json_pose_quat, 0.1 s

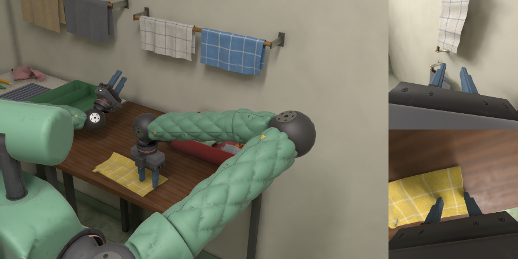R 594 100 18, 0 0 -100, -6 -100 0, 49. L 856 446 228, 82 2 58, 58 1 -82, 35. Camera -357 -710 903, 73 48 -48, 56 -83 2
{"right": {"position": [0.594, 0.100, 0.018], "rotation": [0.000, 1.000, -0.031, -0.001], "gripper": 0.049}, "left": {"position": [0.856, 0.446, 0.228], "rotation": [0.634, -0.329, 0.320, -0.622], "gripper": 0.035}}

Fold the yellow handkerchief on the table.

{"right": {"position": [0.593, 0.100, 0.015]}}
